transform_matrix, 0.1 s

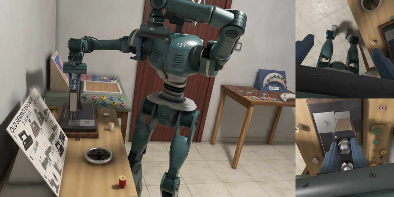R 400 -369 252, 0 0 -100, 74 -67 0, 24. L 414 44 486, 0 0 -100, 0 -100 0, 110. Base. Camera 1323 478 641, -86 -40 -32, -46 88 13
right matrix: 0.674 0.739 -0.002 0.400 0.739 -0.674 -0.001 -0.369 -0.002 -0.001 -1.000 0.252; gripper: 0.024
left matrix: 1.000 0.000 0.000 0.414 0.000 -1.000 0.000 0.044 0.000 0.000 -1.000 0.486; gripper: 0.110
base: 0.000 0.000 0.000

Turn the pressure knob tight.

right matrix: 0.679 0.734 -0.001 0.400 0.734 -0.679 -0.001 -0.369 -0.002 0.000 -1.000 0.252; gripper: 0.012
